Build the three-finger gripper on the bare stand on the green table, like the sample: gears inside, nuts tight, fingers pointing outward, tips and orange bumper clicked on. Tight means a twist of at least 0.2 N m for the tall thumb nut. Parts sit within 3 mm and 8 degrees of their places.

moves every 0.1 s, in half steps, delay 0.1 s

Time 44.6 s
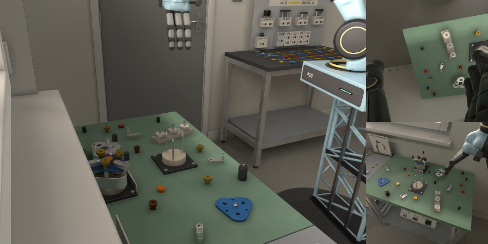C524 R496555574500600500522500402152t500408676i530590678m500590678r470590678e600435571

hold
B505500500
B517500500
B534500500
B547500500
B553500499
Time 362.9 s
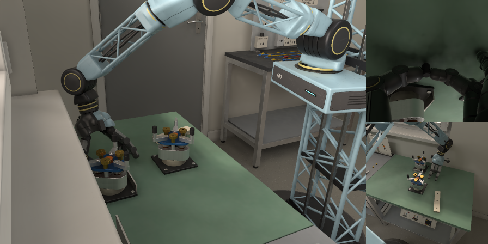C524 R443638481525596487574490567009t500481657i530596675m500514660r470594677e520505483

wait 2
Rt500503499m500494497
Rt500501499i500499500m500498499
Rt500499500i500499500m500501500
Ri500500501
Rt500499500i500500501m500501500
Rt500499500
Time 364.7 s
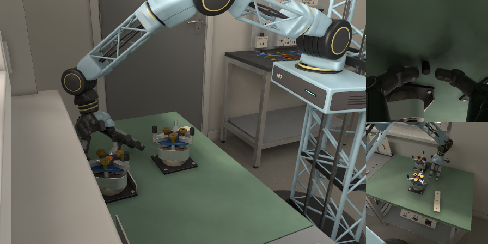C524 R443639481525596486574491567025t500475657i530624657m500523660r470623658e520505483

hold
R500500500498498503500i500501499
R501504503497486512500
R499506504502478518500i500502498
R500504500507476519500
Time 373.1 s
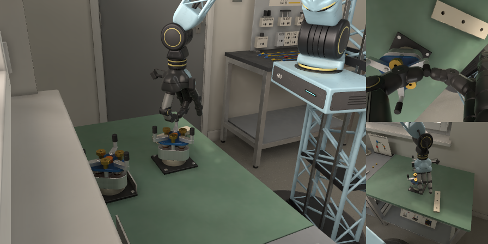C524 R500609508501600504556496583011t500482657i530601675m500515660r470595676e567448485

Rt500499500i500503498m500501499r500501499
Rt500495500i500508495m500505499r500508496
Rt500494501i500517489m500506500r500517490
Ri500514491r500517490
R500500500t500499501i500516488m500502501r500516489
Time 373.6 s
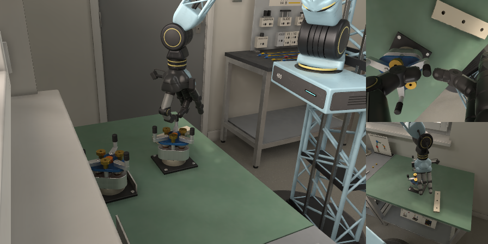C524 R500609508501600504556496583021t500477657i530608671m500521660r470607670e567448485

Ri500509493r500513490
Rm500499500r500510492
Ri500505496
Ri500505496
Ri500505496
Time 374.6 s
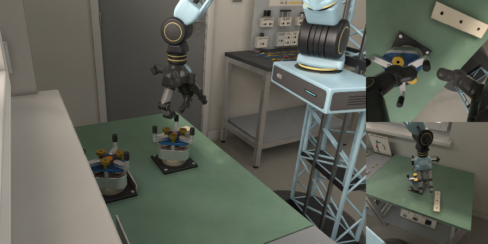C524 R500603508501600504556496583036t500470658i530620661m500529660r470625657e569446486

R518412512498500499500t500490508i500503497m500510509
R526408519497500501500
R528408523497500501500i500503497
R529414521497500501500i500503497
R527426517i500503497
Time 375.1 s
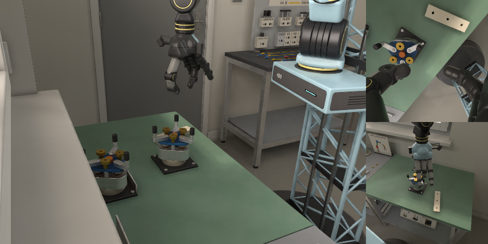C524 R505580512500600501556499583059t500458667i530619662m500540669r470625657e587433497

R521442516498500499500i500503497
R516462513i500503497
R512480508t500499500
Rt500499500i500505496
R502498501500500500500i500506495
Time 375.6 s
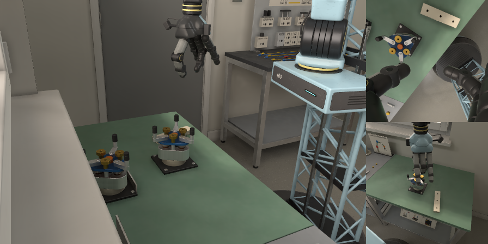C524 R510569515500600500556500583060t500458667i530615665m500540669r470625657e599426509

hold
Ri500505496
Ri500505496
Ri500505496
Ri500503497
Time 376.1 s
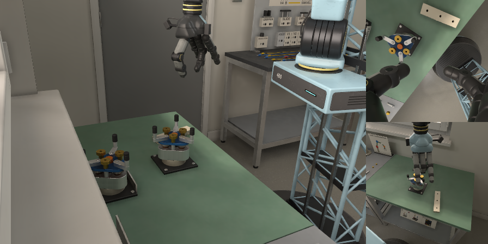C524 R510569515500600500556500583060t500457667i530622660m500540669r470625657e599426510

hold
hold
hold
hold
hold
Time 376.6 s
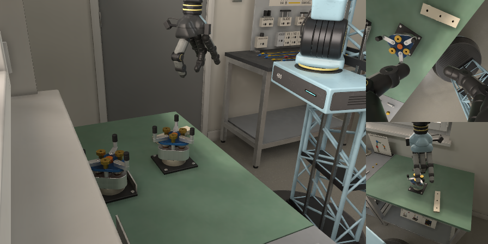C524 R510569515500600500556500583060t500457667i530624657m500540669r470625657e599426510

hold
hold
hold
hold
hold
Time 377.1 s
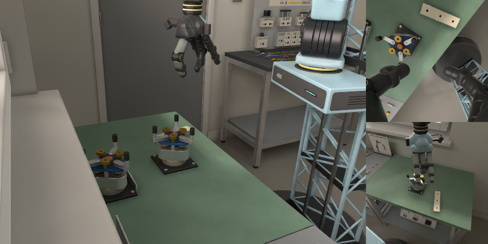C524 R510569515500600500556500583060t500457667i530624657m500540669r470625657e599426510

done
